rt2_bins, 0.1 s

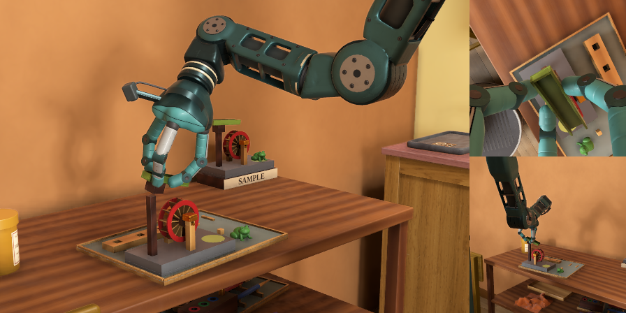R 420 322 160, 16 29 -94, 78 -63 -6, 25, tips 0 -19 150, 21 12 152, -16 9 150. Camera -563 690 412, 87 -44 -21, -45 -89 0

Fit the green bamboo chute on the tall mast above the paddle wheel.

0 128 128 126 127 128 128 237 128 128 128 128 128 128 128 128 128
